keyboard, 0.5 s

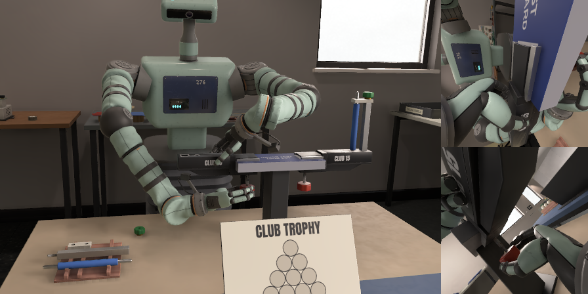R 75 363 1097, 83 -15 53, 51 -15 -85, 33, tips 14 17 104, 18 63 105, 4 61 105. L -8 278 1086, -65 75 -12, 18 0 -98, 34, tips 13 -13 105, 16 -59 105, 4 -60 105. Base. Camera 498, 0 22 98, 100 -2 0

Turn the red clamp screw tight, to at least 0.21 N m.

R> s1 q11 x16 L> x15
